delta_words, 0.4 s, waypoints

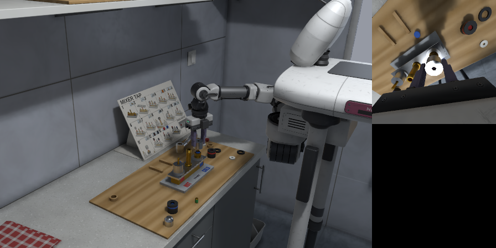R 69 660 1378, 0 100 0, 80 0 60, 39. Base. Camera 801, 1 39 92, 100 -3 0

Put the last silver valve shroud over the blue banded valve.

R right 1 down 5 away 1 tipaway 0 close 38 B500500500
